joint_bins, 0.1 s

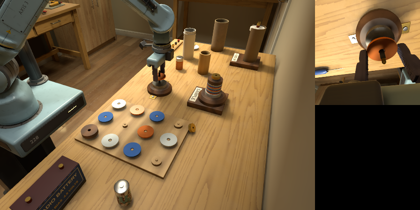R joints -38 39 2 93 -16 56 27, 484 355 71, 0 1 -100, -1 -100 -1, 49. Torso joints 495. Camera 785 -280 473, -35 69 -63, 90 44 -2

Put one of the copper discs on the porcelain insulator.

128 130 128 129 129 124 129 139 128
